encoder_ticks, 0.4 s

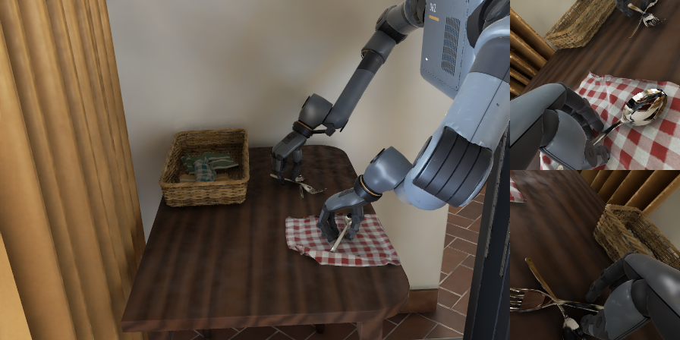R joints -1 77 -52 110 9 -17 56, 428 -316 17, 1 0 -100, 92 38 1, 8, tips 17 29 124, 25 63 125, 6 44 75, -13 40 67. L joints 40 46 -106 118 -14 -59 94, 325 9 17, 0 0 -100, -87 49 0, 20, tips 17 -28 124, 25 -65 125, 6 -65 124, -14 -66 121. Torso joints 723. Base. Camera 538 1063 648, -1 -92 -40, -100 3 -4
2041,2920,1451,3296,2148,1850,2680,8,17,29,124,25,63,125,6,44,75,-13,40,67,2508,2576,840,3394,1891,1374,3115,20,17,-28,124,25,-65,125,6,-65,124,-14,-66,121,723,0,0,2048

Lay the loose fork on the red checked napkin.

2042,2918,1450,3293,2148,1851,2679,0,17,38,124,24,53,125,6,44,74,-13,41,67,2508,2576,840,3396,1893,1372,3114,4,17,-37,124,24,-56,125,6,-58,124,-14,-57,121,723,0,0,2048
